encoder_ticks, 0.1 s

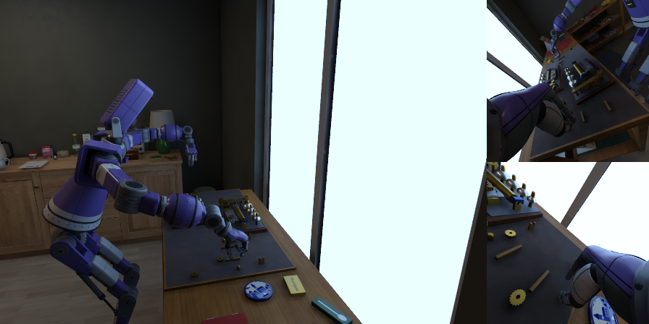R joints 101 70 -93 72 101 -34 -16, 568 -464 69, 0 0 -100, 98 18 0, 15, tips 15 25 124, 15 68 126, 7 44 74, -10 40 66. L joints 121 73 -95 68 128 -86 -87, 473 432 205, 0 0 -100, -17 99 0, 0, tips 15 -41 124, 23 -50 125, 6 -50 125, -10 -41 61. Torso joints 416. Base. Camera 317 -1503 748, 25 93 -27, 97 -26 0
3194,2847,988,2864,3194,1661,1871,15,15,25,124,15,68,126,7,44,74,-10,40,66,3424,2882,968,2825,3509,1067,1061,0,15,-41,124,23,-50,125,6,-50,125,-10,-41,61,416,0,0,2048

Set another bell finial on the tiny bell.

3174,2832,1005,2808,3233,1657,1817,15,15,25,124,15,68,126,7,44,74,-10,40,66,3424,2882,968,2825,3509,1067,1060,0,15,-45,123,23,-48,124,6,-48,124,-10,-41,61,416,0,0,2048
